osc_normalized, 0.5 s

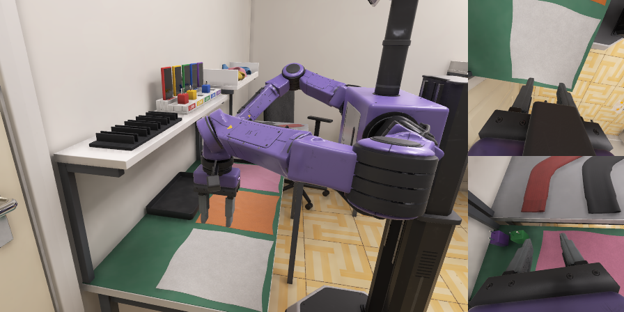R 539 -345 817, 15 -69 -70, -98 -21 0, 54. L 454 315 882, 1 0 -100, -100 2 -1, 48. Base. Camera 310 873 1254, 18 -92 -35, -98 -19 2

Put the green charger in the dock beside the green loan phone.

[0.382, -0.007, -0.111, -0.010, 0.001, -0.099, -0.15, 0.000, 0.000, 0.000, 0.000, 0.000, 0.000, -0.03, 0.000, 0.000, 0.000]
